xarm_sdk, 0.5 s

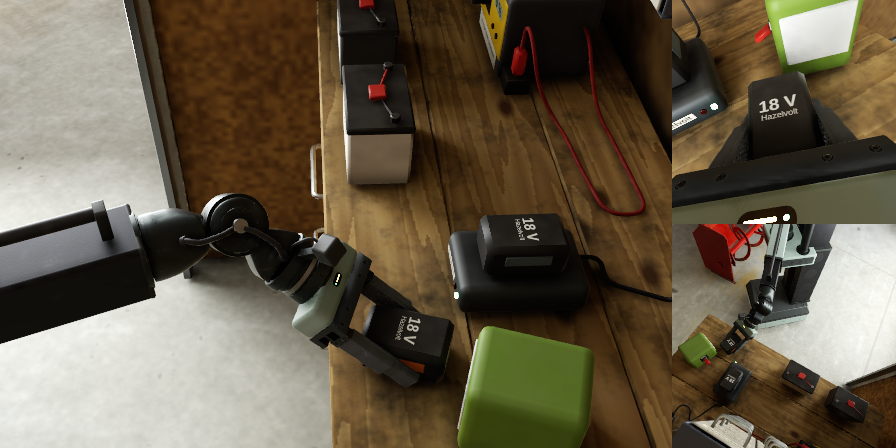R 515 697 17, 73 36 -58, 45 -90 0, 66. Camera 819 244 784, -48 51 -72, 73 68 0
arm.set_servo_cartesian([515.4, 696.9, 16.7, 180.0, -54.4, 26.5])
arm.set_gripper_position(509)

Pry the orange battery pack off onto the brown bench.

arm.set_servo_cartesian([515.7, 697.3, 18.6, 179.9, -54.3, 26.6])
arm.set_gripper_position(648)
